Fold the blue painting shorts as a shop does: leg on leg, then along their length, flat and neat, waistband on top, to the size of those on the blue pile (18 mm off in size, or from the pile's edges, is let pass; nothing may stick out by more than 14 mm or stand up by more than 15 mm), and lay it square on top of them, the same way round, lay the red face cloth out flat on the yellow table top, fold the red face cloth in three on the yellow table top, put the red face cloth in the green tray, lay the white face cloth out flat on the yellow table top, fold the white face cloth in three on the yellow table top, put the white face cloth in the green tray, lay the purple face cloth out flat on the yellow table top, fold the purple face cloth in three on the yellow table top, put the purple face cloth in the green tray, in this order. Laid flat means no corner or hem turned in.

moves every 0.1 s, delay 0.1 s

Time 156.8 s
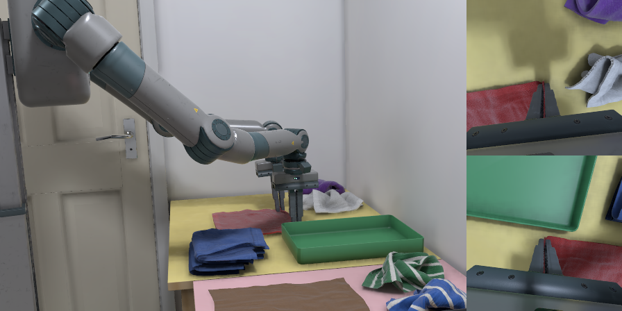C510 R542626635500600500401500488004e483546575 L535626689508600501599492511005e446543684

L495503500
R497501499
hold
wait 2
R497498499500500498500 L495499500
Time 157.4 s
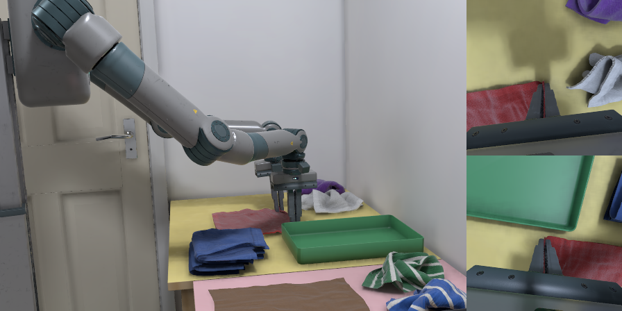C510 R541626635500600500401500488004e482546575 L534626689508600501599492511005e445543684

R495494499500500496500 L494494499500500499500
R493488498501500493500 L491489499500499497500
R490482498502499490500 L489483499500499496500
R487480497502500489500 L487481498501499495495
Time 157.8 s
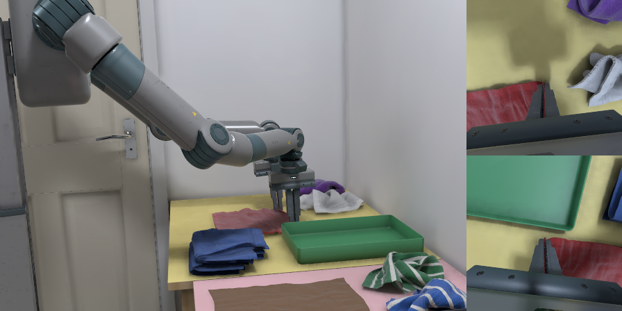C510 R540625635504600500401504488004e481548572 L533624689509600501599491511004e442546685

R484480498502500490500 L486480498501500494500
R483482498501500491500 L484483498501500493500
R482483498501500492500 L482484498501500492500
R480486497501500492500 L480486497501500492500
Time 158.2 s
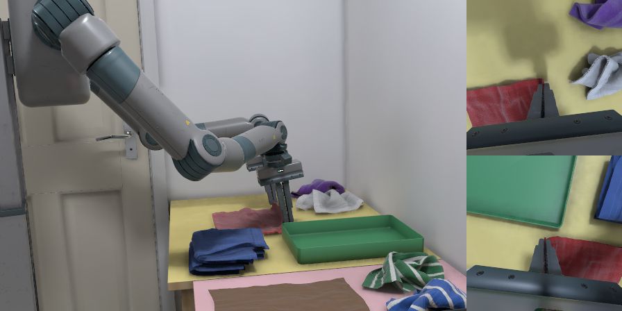C510 R536618634516599502402516488004e476554563 L529618688515599502598484512003e433554686

R479487497501500492500 L478487497501500492500
R478491497501500492500 L478491496501500491500
R479494497501500491500 L478495497501500491500
R479499497501500491500 L478500497501500491500
